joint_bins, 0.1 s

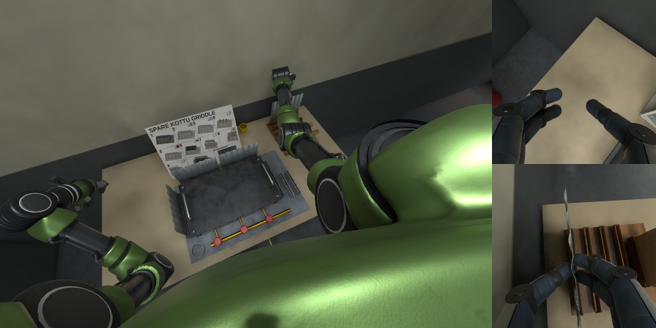R joints 21 48 49 -13 -55 152, 734 -564 177, -11 -50 -86, -99 4 11, 0, tips 0 -9 145, 12 7 146, -12 7 146. L joints 32 7 131 37 -108 104, 482 413 258, 32 30 -90, 57 -82 -8, 30, tips 0 24 145, 12 -23 147, -12 -22 147. Torso joints 657. Base. Camera 95 -26 845, 44 -19 -88, -39 -92 0

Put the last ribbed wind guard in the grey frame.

128 129 132 129 123 127 1 128 128 128 128 128 128 128 128 128 128 128 128 128 128 128 60 128 128 128 128 128 128 128 128 128 128 128 128 128
